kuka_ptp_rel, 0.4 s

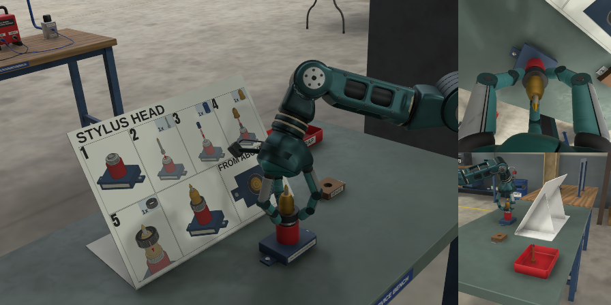R joints -40 42 66 29 -80 135, 474 402 945, -1 0 -100, -5 -100 0, 39, tips 0 -27 151, 25 14 151, -24 14 152. Torso joints 724. Camera -39 997 1448, 67 -60 -43, -70 -71 -8

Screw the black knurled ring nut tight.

PTP_REL {A1 -3.23, A2 -2.81, A3 5.37, A4 -16.63, A5 6.04, A6 26.18}
GRIP(44.0)
SET_thumb({thumb_x 0.0, thumb_y -21.2, thumb_z 8.3})
SET_index({index_x 23.8, index_y 13.4, index_z 10.2})
SET_middle({middle_x -24.2, middle_y 15.1, middle_z 12.2})
